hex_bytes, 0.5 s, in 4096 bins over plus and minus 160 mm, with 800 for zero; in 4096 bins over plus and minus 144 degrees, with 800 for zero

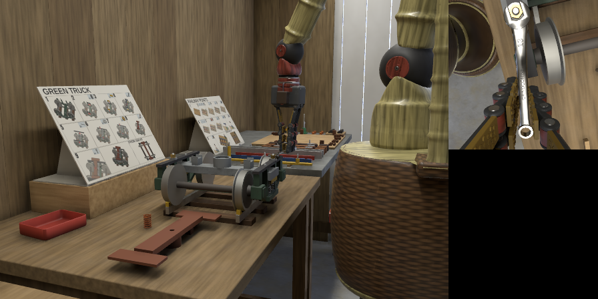R 185 193 1265, -2 100 0, -84 -2 54, 12. Base. Camera 364, 0 16 99, 100 1 0

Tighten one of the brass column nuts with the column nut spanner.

89158F8017FA8009A5FFF800800800
